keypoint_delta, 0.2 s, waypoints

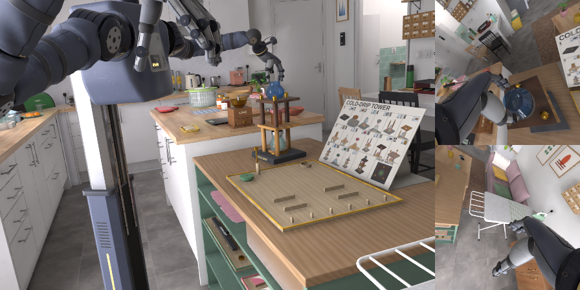R -60 -3 524, 0 100 0, 97 0 -25, 96, tips 15 -12 123, 21 106 124, 4 106 125, -13 107 122, -28 104 102. L 254 120 1655, 0 100 0, -77 0 -63, 66, tips 15 -6 124, 24 -87 125, 6 -86 125, -10 -42 58, -22 -41 53. Base. Camera 496, -2 24 97, 100 9 0

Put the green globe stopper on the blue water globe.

R500500500 L500471496496500498503500504t500502500i500498500m500498500r500503504l501502505 B500500500
